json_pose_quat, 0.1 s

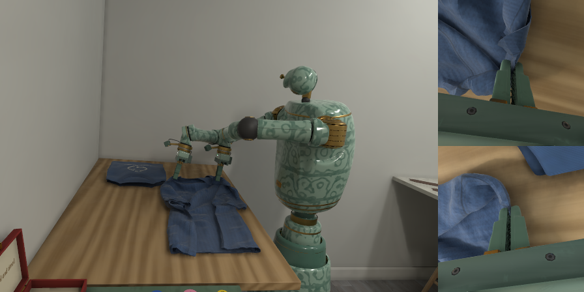R 619 -107 861, 24 18 -95, -2 -98 -19, 3. L 422 -101 863, 14 13 -98, -2 -99 -13, 4. Base. Camera 776 1396 1319, -22 -96 -19, -97 20 11
{"right": {"position": [0.619, -0.107, 0.861], "rotation": [0.095, -0.988, 0.023, -0.121], "gripper": 0.003}, "left": {"position": [0.422, -0.101, 0.863], "rotation": [0.067, -0.995, 0.015, -0.071], "gripper": 0.004}, "base": [0.000, 0.000, 0.000]}

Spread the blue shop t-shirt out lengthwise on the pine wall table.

{"right": {"position": [0.616, -0.112, 0.840], "rotation": [0.129, -0.984, 0.027, -0.121], "gripper": 0.002}, "left": {"position": [0.418, -0.107, 0.843], "rotation": [0.104, -0.992, 0.018, -0.071], "gripper": 0.001}}
